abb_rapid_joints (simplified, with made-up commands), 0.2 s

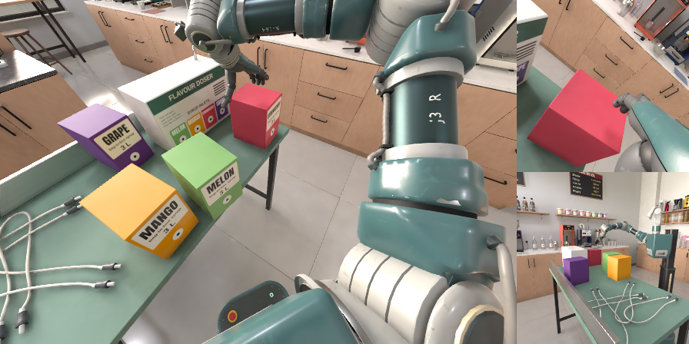R joints 126 32 -122 90 -95 90 -76, 611 -189 241, -1 0 -100, 58 -82 -1, 96, tips 16 -36 106, 21 130 107, 4 131 108, -13 131 104, -31 125 83. Torso joints 671. Base. Camera 122 -33 525, 56 -24 -80, -40 -92 0
MoveAbsJ [126.0,31.7,-121.6,89.5,-95.3,90.0,-75.6], v10, fine, tool0;
g_MoveTo 96.0;
Set_thumb [15.6,-36.5,106.0];
Set_index [21.4,130.1,107.0];
Set_middle [4.2,130.5,107.6];
Set_ring [-12.8,131.3,104.1];
Set_little [-30.7,124.9,83.2];
Set_torso [671.2];
Set_base [0.0,0.0,0.0];

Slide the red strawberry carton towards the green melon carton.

MoveAbsJ [123.3,32.9,-122.0,80.4,-97.7,85.4,-85.0], v300, fine, tool0;
Set_thumb [15.6,-36.7,105.8];
Set_index [21.0,130.4,106.9];
Set_middle [4.3,130.7,107.5];
Set_ring [-12.9,131.3,104.0];
Set_little [-30.6,124.3,83.9];
Set_base [-0.1,-0.1,0.0];
